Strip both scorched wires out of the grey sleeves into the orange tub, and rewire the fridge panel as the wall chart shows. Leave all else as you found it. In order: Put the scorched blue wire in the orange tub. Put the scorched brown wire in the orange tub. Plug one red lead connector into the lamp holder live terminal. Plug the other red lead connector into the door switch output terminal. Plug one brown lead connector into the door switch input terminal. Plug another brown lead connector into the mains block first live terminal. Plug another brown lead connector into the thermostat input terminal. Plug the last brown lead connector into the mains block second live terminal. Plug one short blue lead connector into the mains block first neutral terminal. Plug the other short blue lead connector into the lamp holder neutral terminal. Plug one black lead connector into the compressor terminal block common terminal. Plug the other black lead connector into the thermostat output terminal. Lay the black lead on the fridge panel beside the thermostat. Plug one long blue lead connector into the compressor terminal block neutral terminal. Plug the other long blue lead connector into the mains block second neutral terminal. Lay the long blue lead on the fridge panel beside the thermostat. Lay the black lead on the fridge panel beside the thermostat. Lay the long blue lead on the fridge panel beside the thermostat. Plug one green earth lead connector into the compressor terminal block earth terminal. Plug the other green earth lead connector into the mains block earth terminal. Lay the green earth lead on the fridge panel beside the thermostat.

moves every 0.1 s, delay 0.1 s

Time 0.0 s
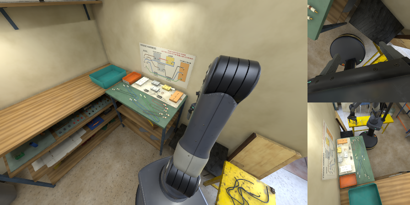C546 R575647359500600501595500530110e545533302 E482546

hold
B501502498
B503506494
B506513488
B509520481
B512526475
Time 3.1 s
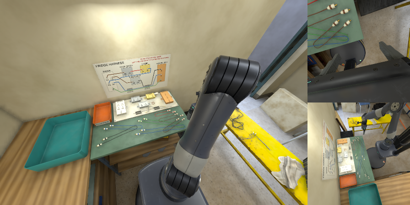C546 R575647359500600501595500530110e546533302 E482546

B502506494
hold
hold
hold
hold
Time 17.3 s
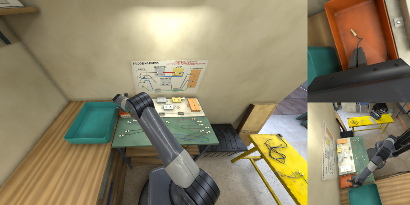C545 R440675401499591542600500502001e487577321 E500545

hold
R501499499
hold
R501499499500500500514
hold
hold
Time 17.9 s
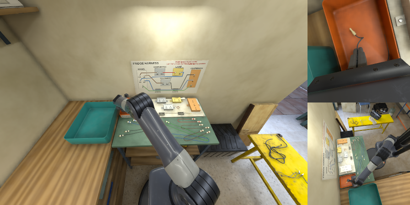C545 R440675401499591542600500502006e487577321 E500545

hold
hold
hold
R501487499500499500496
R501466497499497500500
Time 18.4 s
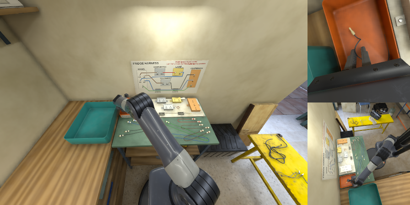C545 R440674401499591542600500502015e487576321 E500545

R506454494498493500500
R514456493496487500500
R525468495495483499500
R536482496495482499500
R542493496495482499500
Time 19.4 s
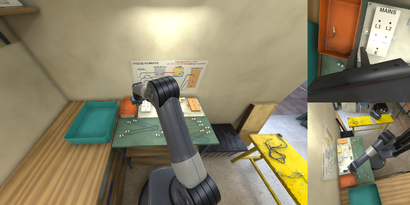C545 R472655397485596524583500555011e512554318 E500545

R545503496496482497500
R545503496496482496500
R545502496496482496500
R545503496497482496500
R545503496497482496500
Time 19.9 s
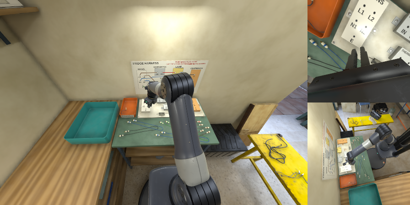C545 R497657395485598511560500580011e524552321 E500545

R545503496498482495500
R544503496498482495500
R544503496498482495500
R545503497499482495500
R544503496499482495500
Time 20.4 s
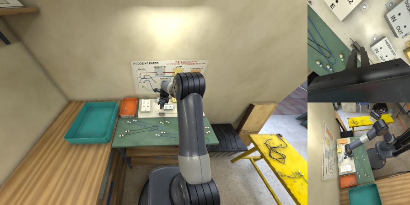C545 R521660393491600503529499596011e534553323 E500545

R544504496499482495500
R542505496499483494500
R534509497500487495500
R520515498500492498500
R509514498500497499500
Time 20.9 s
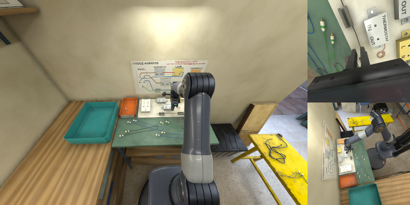C545 R542664392499600501499499600011e541555325 E500545

R503506499
hold
hold
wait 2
R503508500500499500500
R505517501500498500500
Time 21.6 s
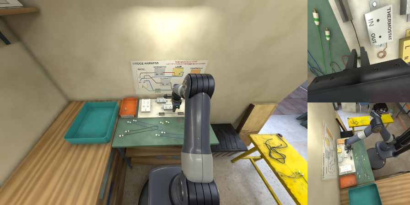C545 R543667392500600501498499600011e542556326 E500545

R505518501
R503513500
R502510500
R501509499
R500505499
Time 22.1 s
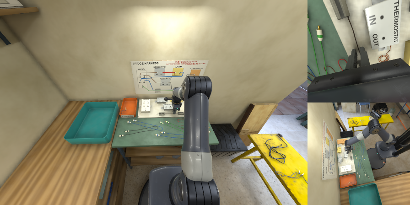C545 R545676393500600500496500600011e542561330 E500545

hold
hold
R500500499500499500497
hold
R500500499500500500497
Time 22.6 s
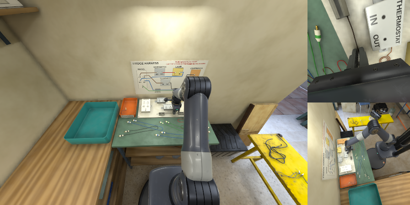C545 R545676393500600500495500600007e542561330 E500545

hold
hold
hold
R500500499500500500497
hold
hold
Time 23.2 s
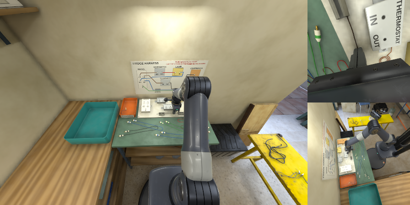C545 R545676393500600500496500600000e542561330 E500545

R500486496
R500472493
R501465494
R501466497
R500465498500502501500
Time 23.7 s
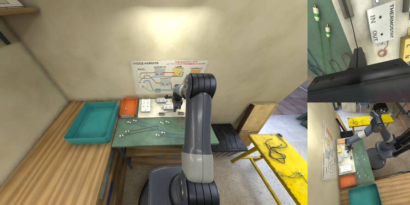C545 R545663391500600501496499600000e542553323 E500545

R499464499500505502500
R495460501500510503500
R489457502500515504500
R479460502500517505500
R472466504501516506500
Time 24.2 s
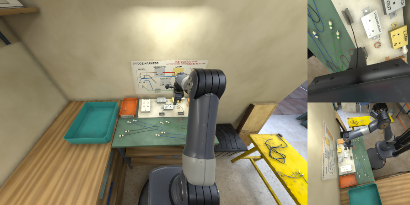C545 R540642392494600502517499599000e541545315 E500545

R466470506502517506500
R462475507502517505500
R459480507502516505500
R457483507502517505500
R457489506502517505500
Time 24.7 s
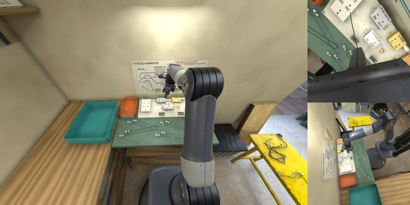C545 R519629396486599509547499588000e534543311 E500545

R455493507503517505500
R455497507504517505500
R455500506504517505500
R454501506504517504500
R455501506504516504500
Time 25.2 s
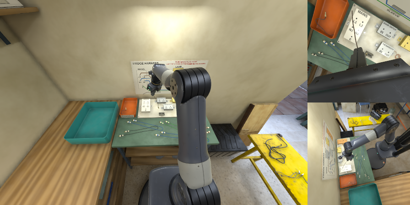C545 R493628400482596520573499568000e524544311 E500545

R456501506504516504500
R456501507505517504500
R455500507505517503500
R454500506505517503500
R454500506505517503500
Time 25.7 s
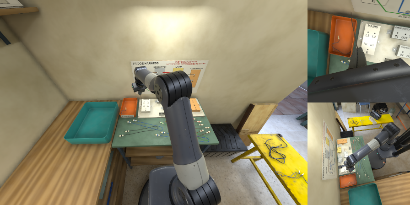C545 R468628404485593533591500541000e512548312 E500545

R455501507505517502500
R459501506505515502500
R462500505505513502500
R469499504503508501500
R477500503501503500500
